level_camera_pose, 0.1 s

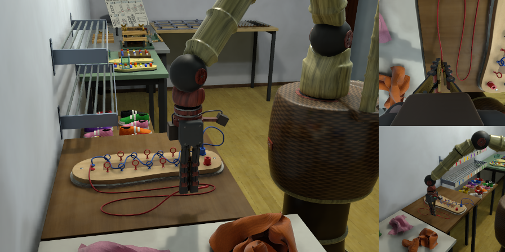R 1 490 848, 1 100 0, -22 0 98, 3. Camera 556, 0 37 93, 100 -1 0
R500622462501600500478500598003

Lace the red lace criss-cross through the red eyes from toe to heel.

R488622465501600500451500587000
